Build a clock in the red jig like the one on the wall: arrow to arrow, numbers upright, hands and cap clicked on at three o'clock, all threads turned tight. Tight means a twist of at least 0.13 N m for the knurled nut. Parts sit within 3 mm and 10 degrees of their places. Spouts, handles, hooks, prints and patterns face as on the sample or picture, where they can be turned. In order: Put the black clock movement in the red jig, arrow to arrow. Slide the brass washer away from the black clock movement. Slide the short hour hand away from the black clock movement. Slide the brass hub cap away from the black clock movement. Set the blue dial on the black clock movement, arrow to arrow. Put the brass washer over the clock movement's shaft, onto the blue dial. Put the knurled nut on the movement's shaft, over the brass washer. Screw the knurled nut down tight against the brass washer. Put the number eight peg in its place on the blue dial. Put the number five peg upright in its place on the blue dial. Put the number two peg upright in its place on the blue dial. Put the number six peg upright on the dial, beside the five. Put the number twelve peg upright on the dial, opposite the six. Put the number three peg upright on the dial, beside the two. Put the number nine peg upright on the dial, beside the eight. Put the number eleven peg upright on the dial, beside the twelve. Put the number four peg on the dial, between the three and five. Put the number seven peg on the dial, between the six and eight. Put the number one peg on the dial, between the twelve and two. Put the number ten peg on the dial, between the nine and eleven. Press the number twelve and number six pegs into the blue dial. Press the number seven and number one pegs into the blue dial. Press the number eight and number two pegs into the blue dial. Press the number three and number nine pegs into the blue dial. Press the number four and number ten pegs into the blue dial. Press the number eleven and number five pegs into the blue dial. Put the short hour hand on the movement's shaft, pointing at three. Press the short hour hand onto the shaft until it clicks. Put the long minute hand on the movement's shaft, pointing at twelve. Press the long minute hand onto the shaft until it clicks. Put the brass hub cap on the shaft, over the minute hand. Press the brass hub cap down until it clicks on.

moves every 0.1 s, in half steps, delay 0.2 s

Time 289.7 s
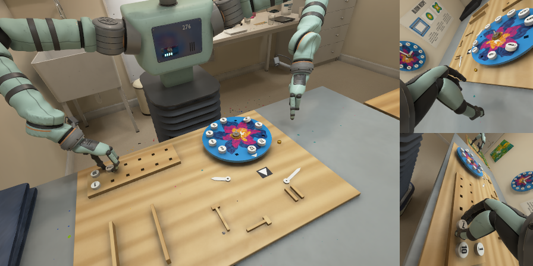C538 R420610357500600500599500489019t513523605i518555605m503555605e357521398 L565600397500600500527500596048t513502603i512420605m505463562e597518477

R501496501t501516495i499490497m500494498
R501478501t501515495
R503456503500498500500
R521438513500490500500
